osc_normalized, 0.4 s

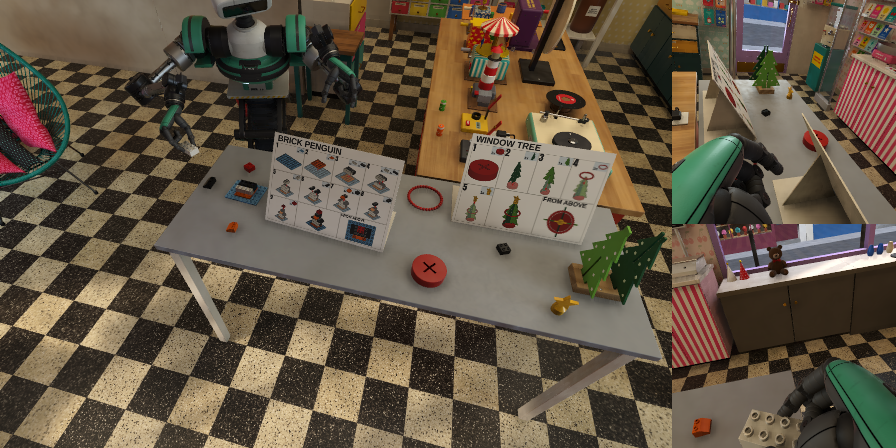R 635 -160 202, 47 52 -72, 74 -67 0, 14, tips 15 26 124, 15 65 125, 7 43 67, -10 40 61, -19 36 57. L 607 346 336, 67 -24 -70, -35 -94 -1, 53, tips 15 -1 124, 15 -93 125, 6 -43 74, -9 -40 66, -22 -39 60. Base. Camera 1633 281 929, -65 4 -75, 5 100 1

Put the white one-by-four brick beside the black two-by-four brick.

[0.067, 0.464, -0.338, -0.009, 0.017, 0.344, 1.00, 0.000, 0.000, 0.000, 0.000, 0.000, 0.000, 0.000, 0.000, 0.000, 0.000, 0.000, 0.000, 0.000, 0.000, 0.000, 0.000, 0.000, 0.000, 0.000, 0.000, 0.000, -0.11, 0.000, 0.000, 0.000, 0.000, 0.000, 0.000, 0.000, 0.000, 0.000, 0.000, 0.000, 0.000, 0.000, 0.000, 0.000, 0.000, 0.000, 0.000]
